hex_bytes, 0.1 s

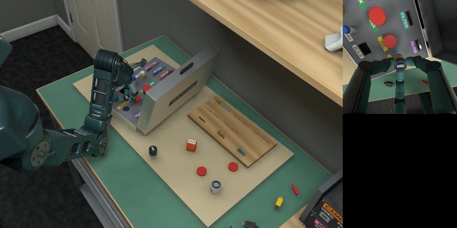R -152 925 912, 12 99 2, -8 3 -100, 23, tips 0 -19 152, 18 10 152, -16 9 152. Base. Camera 1900, 1 75 67, 100 -1 0

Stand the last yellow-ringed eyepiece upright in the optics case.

7EE7FF8247EE7F27EEF2C800800800800800800800800800800800800
